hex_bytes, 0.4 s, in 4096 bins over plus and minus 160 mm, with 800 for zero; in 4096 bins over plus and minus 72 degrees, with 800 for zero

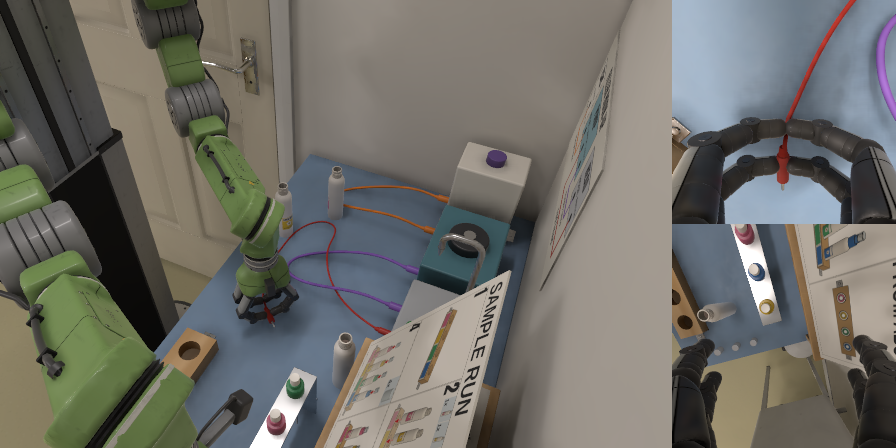R -116 591 157, 6 100 1, 80 -4 -60, 126, tips 18 -74 147, 18 74 147, -18 74 147, -18 -74 147. L -109 844 590, -1 100 0, 91 1 42, 0, tips 19 8 132, 18 -5 131, -18 -11 129, -18 10 129. Base. Camera 867, 2 71 70, 100 -3 0

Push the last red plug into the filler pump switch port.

8008008008008008000008008008008008008008008008008008008007BEB1C5A47FB81A72FFFF800800800800800800800800800800800800800800800
